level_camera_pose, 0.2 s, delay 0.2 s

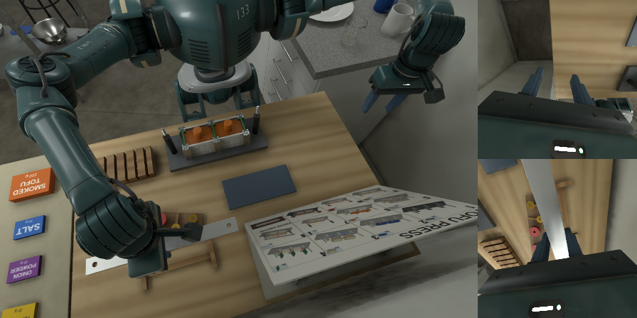R -156 498 56, 0 100 0, 27 0 -96, 30. L 366 487 398, 1 100 0, -100 1 -2, 54. Base. Camera 669, 0 89 45, 100 1 0
R461624264500600500527500404030 L591622350501600500400501498054 B500500500

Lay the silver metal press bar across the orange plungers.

R468622291500600499527499404000
